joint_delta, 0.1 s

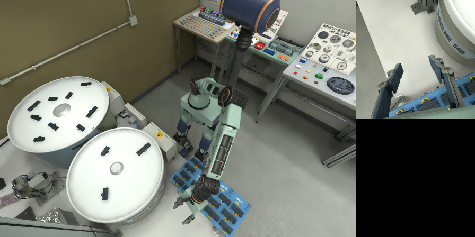R joints -66 53 -39 80 11 38 49, 590 367 63, 46 -10 -88, -20 -98 1, 66. Torso joints 424. Base. Camera 657 446 1011, -40 -41 -82, -70 72 -3

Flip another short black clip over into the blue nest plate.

R562488508507505494467500
